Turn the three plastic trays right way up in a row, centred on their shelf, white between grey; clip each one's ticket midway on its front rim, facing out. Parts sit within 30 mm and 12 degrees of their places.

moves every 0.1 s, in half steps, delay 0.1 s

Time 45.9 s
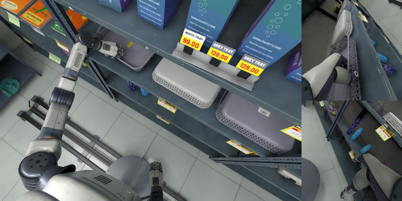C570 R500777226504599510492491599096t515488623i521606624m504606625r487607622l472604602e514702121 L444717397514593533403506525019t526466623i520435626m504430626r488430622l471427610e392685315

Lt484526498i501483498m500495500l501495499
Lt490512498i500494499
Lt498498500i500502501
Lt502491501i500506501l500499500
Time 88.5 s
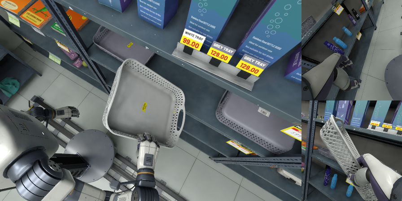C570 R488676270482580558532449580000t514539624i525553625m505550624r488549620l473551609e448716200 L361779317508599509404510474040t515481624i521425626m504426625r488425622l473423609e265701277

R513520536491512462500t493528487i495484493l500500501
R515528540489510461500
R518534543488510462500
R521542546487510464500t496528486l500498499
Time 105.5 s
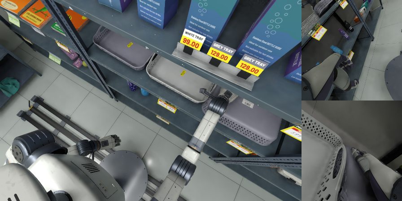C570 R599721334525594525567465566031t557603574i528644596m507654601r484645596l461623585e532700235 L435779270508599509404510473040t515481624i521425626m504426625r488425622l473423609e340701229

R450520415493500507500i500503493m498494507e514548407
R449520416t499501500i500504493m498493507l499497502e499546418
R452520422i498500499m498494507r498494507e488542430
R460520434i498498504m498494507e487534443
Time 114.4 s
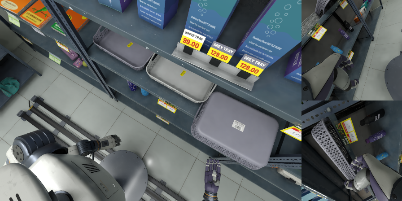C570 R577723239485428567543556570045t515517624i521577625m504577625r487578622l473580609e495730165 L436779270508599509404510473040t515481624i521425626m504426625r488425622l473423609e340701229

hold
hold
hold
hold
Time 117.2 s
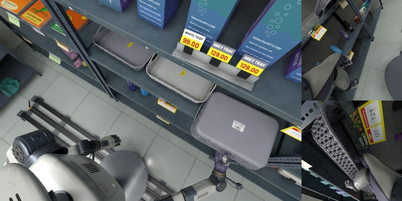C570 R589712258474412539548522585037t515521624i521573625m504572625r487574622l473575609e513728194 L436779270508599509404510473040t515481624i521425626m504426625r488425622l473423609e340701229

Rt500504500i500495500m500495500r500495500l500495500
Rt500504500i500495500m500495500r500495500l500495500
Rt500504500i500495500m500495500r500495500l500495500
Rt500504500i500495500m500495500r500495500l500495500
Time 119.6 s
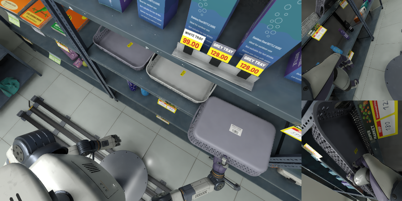C570 R583707251465409522549503587000t517538624i523552626m504550624r488547620l473549609e511728196 L436779270508599509404510473040t515481624i521425626m504426625r488425622l473423609e340701229

R426484403509494487500
R426480403503494481500e444514431
R433470413497496473500i497480490r500498499e461506430
R444456422494500465500e480500436
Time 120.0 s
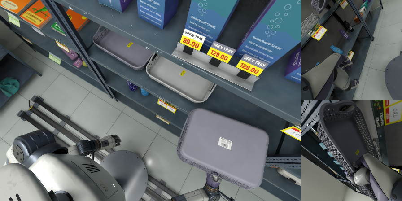C570 R566702231453414518546493589000t517538624i522552626m504549624r488546620l473549609e498732183 L436779270508599509404510473040t515481624i521425626m504426625r488425622l473423609e340702229

R460450443494504459500e500494452
R472450459492506458500
R483456471492508458500t501532484m500498499
R486462477492508458500e529490462
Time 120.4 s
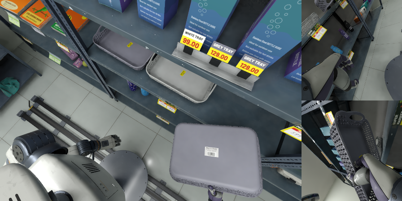C570 R559694222434429525546488588000t518538624i520553626m504547623r488545620l473549609e498731175 L436779270508599509404510473040t515481624i521425626m504426625r488425622l473423609e340701229

R488466478492510458500m500501501e529488462
R486470479492510458500t497529485m501497498e525486455
R483472480492510458500e519486458
R481474480491510459500e515486462
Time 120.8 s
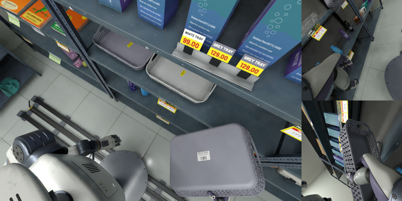C570 R556688218417456535547480586000t521540624i519555627m505545621r488545620l473549609e504728164 L436779270508599509404510473040t515481624i521425626m504426625r488425622l473423609e340702229

R481476480489510461500t495529486m500499500e510488471
R479478481489510461500
R482480484489510461500t493528486
R484478488488510460500
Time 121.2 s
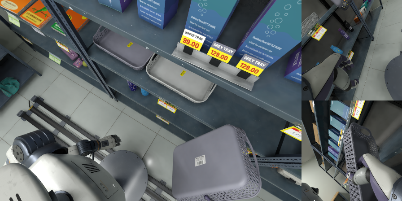C570 R552685215412480543547475585000t521540624i519556627m505544621r488545620l473549609e506726160 L436779270508599509404510473040t515481624i521425626m504426625r488425622l473423609e340701229

R487478491488512460500
R488476495488512460500t491527487
R493476499489512461500
R497476503489512461500
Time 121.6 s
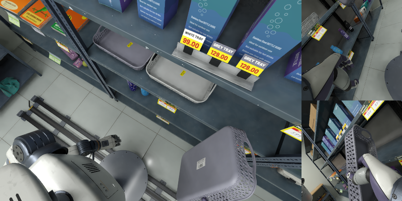C570 R549682213414509550546470584000t521540624i519556627m505544621r488545620l473549609e508723155 L436779270508599509404510473040t515481624i521425626m504426625r488425622l473423609e340701229

R500476506491512459500t490527486
R500476508492514461500
R503476511494514459500t489527486
R505478512494514459500
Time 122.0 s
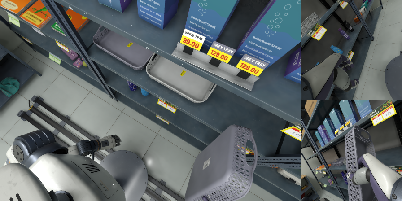C570 R550679215425535556544465582000t521540624i519556627m505544621r488545620l473549609e512721152 L436779270508599509404510473040t515481624i521425626m504426625r488425622l473423609e340701229

R508478515494514456500
R509482517494514459500t488527486m500499499
R509484519494514459500
R509486519495512458500
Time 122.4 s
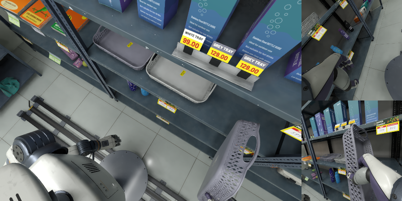C570 R552676218444558559541457581000t520540624i519556627m505545622r488545620l473549609e517718151 L436779270508599509404510473040t515481624i521425626m504426625r488425622l473423609e340701229

R511490523495512458500t487526486
R511494526495512458500
R513500530492510458500
R515504535492510458500i499474488m500497498
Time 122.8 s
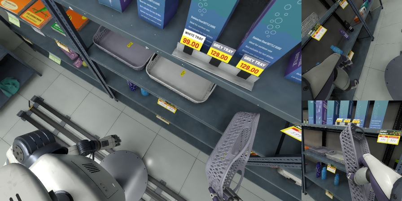C570 R556675223468574559534451580000t519540624i519555627m505546622r488545620l473549609e521717151 L436779270508599509404510473040t515481624i521425626m504426625r488425622l473423609e340701229

R516512542492508458500
R518520546492508458500
R521532551491506457500i498477490m500494497
R523542555488508457500i497479490
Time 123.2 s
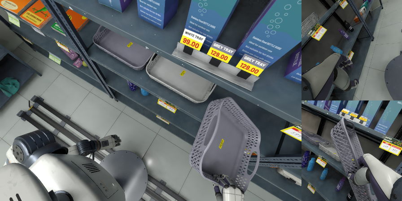C570 R560679231494584554524449582000t516539624i522553626m505549623r488546620l473549609e523716152 L436779270508599509404510473040t515481624i521425626m504426625r488425622l473423609e340701228

R523550558488508460500i498482491m501490494r501496498
R524552554488512460500e487514518
R526550543489514461500i498484493r502494497l502498499e478518515
R523544529490518464500e471516511
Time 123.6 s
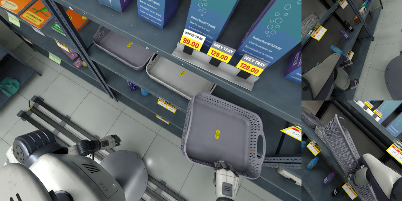C570 R566689242521587544515452587000t514537624i521551625m508549624r487548621l472550609e522718154 L436779270508599509404510473040t515481624i521425626m504426625r488425622l473423609e340702228

R518532516493516469500i499483492e471514506
R512520505496514478500t495530486i501482491e473510506
R506510500498508487500t496530486i501483492m497490493l501499500e483508504
Ri498487494m497489493e490504502
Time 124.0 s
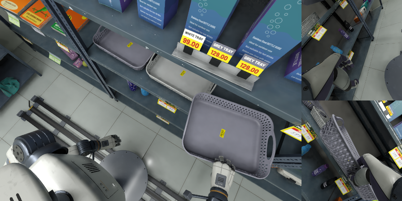C570 R571695245541584536516455588000t513536624i522549625m508549624r488548621l472550609e518720156 L436779270508599509404510473040t515481624i521425626m504426625r488425622l473423609e340702228

hold
Rt497531486i500486493l502497499
hold
R508498510504500498500t498530486i501483492
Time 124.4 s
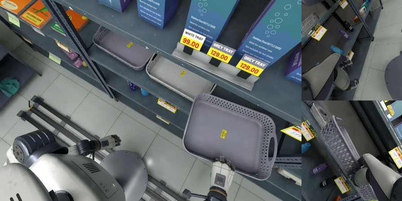C570 R571695245542584535516455588000t512537624i517550625m506549624r488548621l472550610e517721156 L436779270508599509404510473040t515481624i521425626m504426625r488425622l473423609e340702228

R520500526
R537502549507502498500
R552506571507506498500t499530486i499487494m499488492
R561506587507506498500i499489495e540504582
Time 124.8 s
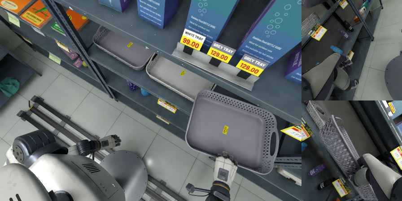C570 R576696251543583536516453587000t512536624i521549625m506549624r488548621l472550610e520721160 L436779270508599509404510473040t515481624i521425626m504426625r488425622l473423609e340702229

R560506595506506497500t500530487i499487495e539500589
R557502598507506495500i500484493l501498499e534496590
R557498595507506495500i499486494e530492589
R563496592508506497500e527488589
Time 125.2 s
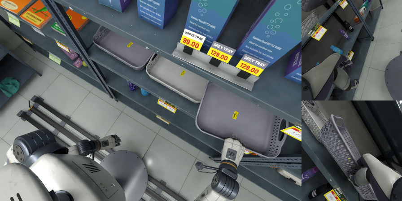C570 R589697270545581537519451585000t512536624i521549625m504549623r488548621l472550609e528721176 L436779270508599509404510473040t515481624i521425626m504426625r488425622l473423609e340702228

R571500583507510495500t501531486i498490495e523484585
R579514568504514496500t502531486i499488494e515486573
R582536550498520493500
R571560532494520492500i500486494r501494497
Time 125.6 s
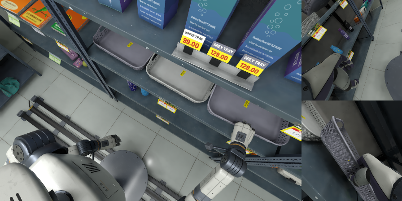C570 R606700286550580533526450582000t512536624i518550625m504549624r488548621l472549609e534717196 L436779270508599509404510473040t515481624i521425626m504426625r488425622l473423609e340701228

R551580524490516491500t502530487i501484493l501499500
R528582517490510493500
R510568509494506495500
R501548501t502531486i498492496m501488491r502494497l500498499
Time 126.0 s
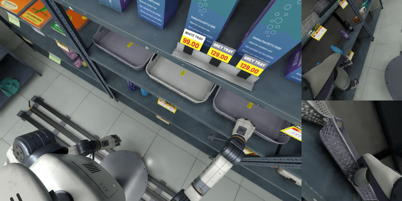C570 R613715290555580523531455584000t513535625i524548625m504548623r487548621l472551610e532718200 L436779270508599509404510473040t515481624i521425626m504426625r488425622l473423609e340701228

R499532499t503532486i497496498r502493496
R499518499
R499508499i498490496
Rt503529487i498487495m501487491
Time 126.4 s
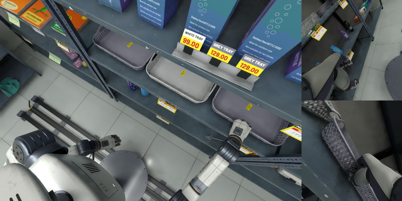C570 R613720289556580523531455583000t513537624i522551626m504549623r488548621l472549609e530719199 L436779270508599509404510473040t515481624i521425626m504426625r488425622l473423609e340701229

hold
hold
R500502500499500501500t501515495i499494498m501493496r501497498
Rt500501500i501500500m501500500r500500501l500501500
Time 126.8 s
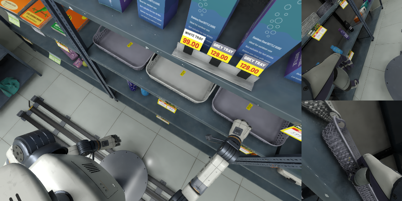C570 R613720289556580522531455583000t513537624i522551626m504549623r488547621l472548609e530719199 L436779270508599509404510473040t515481624i521425626m504426625r488425622l473423609e340701229

Rt500498500i501503500m500502500r500502500l500502500
Rt500496500i501505500m499504500r500504500l500504500
Rt501491499i500512499m499508500r499517501l499514500
Rt501479499i500523499m499519501r500525501l501526500
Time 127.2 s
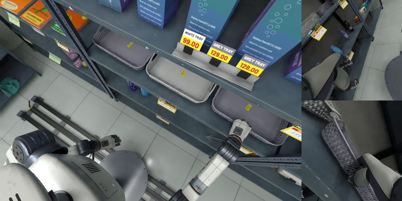C570 R613720289555580522532455584005t513533625i523555626m505552624r488551621l472552609e530719199 L436779270508599509404510473040t515481624i521425626m504426625r488425622l473423609e340701229

R500500500501500499500t501486500i498516499m500516501r500518500l501519501
Rt501492500i499511500m500514501l500512500
Ri499503500m500508500r500504499l500505500
Rt502497500m500505500
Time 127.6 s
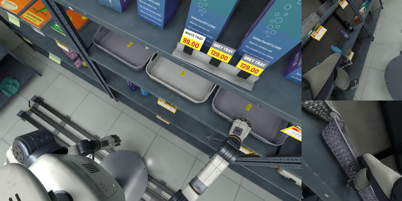C570 R613720289556580522531455584037t513521624i521574625m504571625r488572622l472574610e530719199 L436779270508599509404510473040t515481624i521425626m504426625r488425622l473423609e340701229

Rr500503500
Rt503497501m500500501
Rm500500501
hold
Rt503496501
Rt504496501
hold
R500500500
R498484496
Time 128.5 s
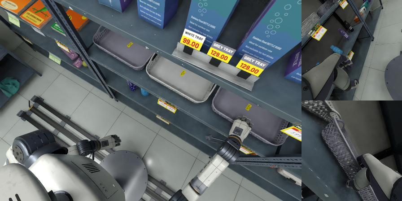C570 R613720289556580522531455584040t514520624i521575625m504574626r488575621l472577610e530719199 L436779270508599509404510473040t515481624i521425626m504426625r488425622l473423609e340701229

R494460492t504496500
R491428483t501499500
R483408474502500504500t498502499
R472416450505502512500
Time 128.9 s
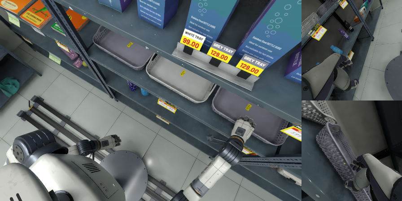C570 R612710287556580522531455584043t518517625i521575625m504574626r488575621l472577610e532718199 L436779270508599509404510473040t515481624i521425626m504426625r488425622l473423609e340702229

R459438428508506524500t498502500e497506476
R452456413511508529500e486512468
R450464412513508533500e485512465
R450466409513506533500e490510464
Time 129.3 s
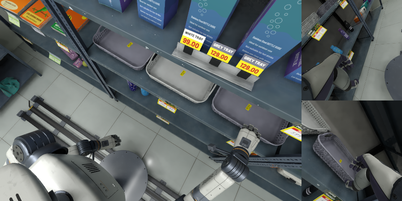C570 R603698273544586526541455579041t516519625i521575625m504574626r488575621l472577610e532719194 L436779270508599509404510473040t515481624i521425626m504426625r488425622l473423609e340701229

R451468410512506532500
R458472424510506528500
R469480445507504522500
R483490471
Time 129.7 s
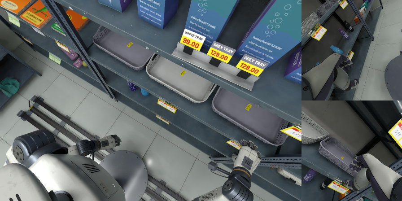C570 R593692257528591532553458574041t515519625i521575625m504574626r488575621l472577610e530720188 L436779270508599509404510473040t515481624i521425626m504426625r488425622l473423609e340702229

hold
hold
R503500500
hold
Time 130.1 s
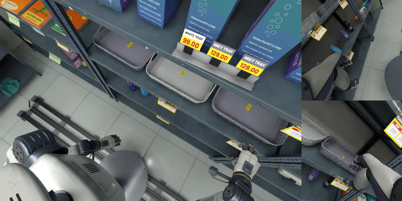C570 R591691255524591532555459573041t515519625i521575625m504574626r488575621l472577610e530720186 L436779270508599509404510473040t515481624i521425626m504426625r488425622l473423609e340702229

R500498500 L500498500
R500492500e497492503 L500492500e500490500
R500482500e497482503 L500480500e500480500
R500470500e496470502 L500470500e500468500
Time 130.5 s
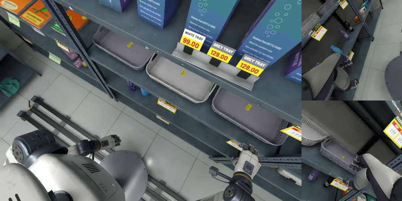C570 R592690255524591532555459573041t515519625i521575625m504574626r488575621l472577610e530720186 L436778270508599509404510473040t515481624i521425626m504426625r488425622l473423609e340701228

R500462500e499460499 L500462500e500460500
R500452500e501454501 L500452500e500454500
R500444500e509450502 L500444500e499452499
R500446500e507452504 L500446500e497452497
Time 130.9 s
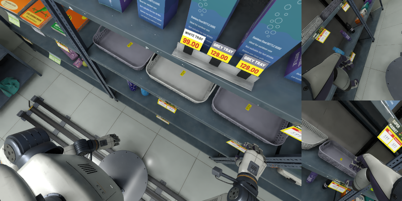C570 R592682255524591532555459573041t515519625i521575625m504574626r488575621l472577610e530712187 L436769270508599509404510473040t515481624i521425626m504426625r488425622l473423609e340693228

R500452500e503454500 L500452500e499454499
R500456500e500456500 L500456500e500456500
R500454500e500456500 L500456500e500456500
R500458500e499456499 L500458500e500456500
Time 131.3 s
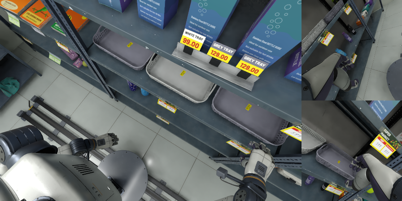C570 R592671255524591532555459573041t515519625i521575625m504574626r488575621l472577610e531703187 L436759270508599509404510473040t515481624i521425626m504426625r488425622l473423609e340684228

R500456500e499456499 L500456500e500456500
R500458500e497456500 L500456500e501456501
R500456500e500456500 L500456500e500456500
R500458500e499456499 L500458500e500458500
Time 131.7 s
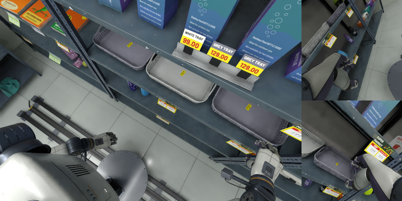C570 R592663255524591532555459573041t515519625i521575625m504574626r488575621l472577610e531694187 L436751270508599509404510473040t515481624i521425626m504426625r488425622l473423609e340675228

R500454500e500456500 L500456500e500456500
R500456500e497456500 L500458500e501456501
R500452500e500454500 L500452500e500454500
R500456500e499456499 L500456500e500456500
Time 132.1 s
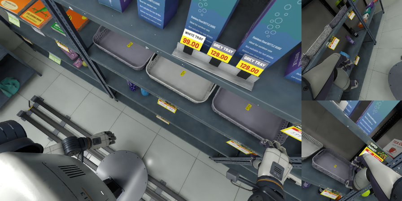C570 R592652255524591532555459573041t515519625i521575625m504574626r488575621l472577610e531683187 L436740270508599509404510473040t515481624i521425626m504426625r488425622l473423609e340664228

R500456500e500456500 L500456500e500456500
R500456500e500456500 L500456500e500456500
R500456500e499456499 L500456500e500456500
R500456500e500456500 L500456500e500456500
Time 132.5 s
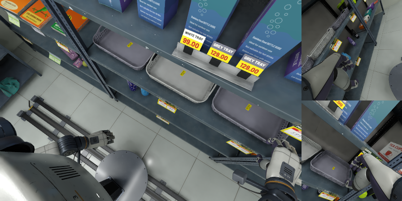C570 R592644255524591532555459573041t515519625i521575625m504574626r488575621l472577610e531676187 L436732270508599509404510473040t515481624i521425626m504426625r488425622l473423609e340657228

R500458500e499456499 L500456500e500456500
R500456500e499456499 L500456500e500456500
R500458500e497456500 L500458500e501456501
R500464500e493458499 L500464500e503458503
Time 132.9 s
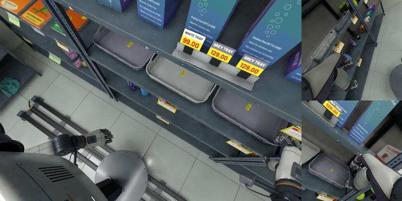C570 R592635255524591532555459573041t515519625i521575625m504574626r488575621l472577610e531665187 L436723270508599509404510473040t515481624i521425626m504426625r488425622l473423609e340646228

R500474500e491468498 L500474500e503466503
R500484500e494480497 L500484500e501478501
Re499492499
hold
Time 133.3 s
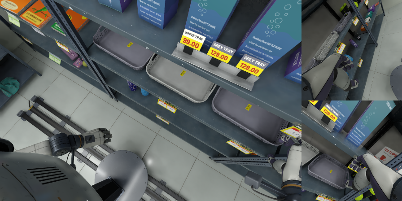C570 R591631255524591532555460573041t515519625i521575625m504574626r488575621l472577610e530660187 L436719270508599509404510473040t515481624i521425626m504426625r488425622l473423609e340641229

hold
L500498500
hold
Rt500498500i500502501m500502500r500502500l500502500
R497494500504498501500t500495500i500504501m500505500r500505500l500505500
R493488499507492501500i500504500
